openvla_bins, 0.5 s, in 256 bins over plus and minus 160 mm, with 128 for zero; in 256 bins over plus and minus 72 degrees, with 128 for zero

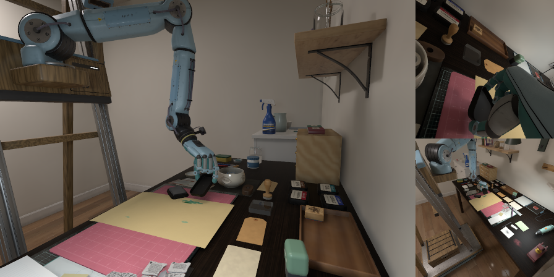R -6 137 729, 6 100 0, 73 -4 -68, 40, tips 15 8 124, 15 84 125, 6 44 70, -10 41 61, -21 40 56. Camera 307, -3 -99 -13

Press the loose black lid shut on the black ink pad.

135 115 108 151 170 109 69 128 128 128 128 128 128 128 128 128 128 128 128 128 128 128
